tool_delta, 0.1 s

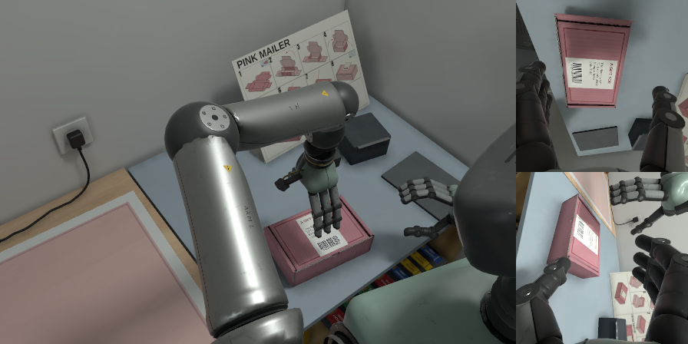R 335 893 689, -97 24 2, -22 -92 33, 79, tips 0 -49 145, 23 48 146, 0 48 147, -23 48 147. L 116 870 704, -4 100 7, -46 -8 88, 126, tips 0 76 145, 23 -74 147, 0 -74 147, -23 -74 147. Base. Camera 1059, 0 74 67, 100 0 0

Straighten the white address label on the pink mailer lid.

done
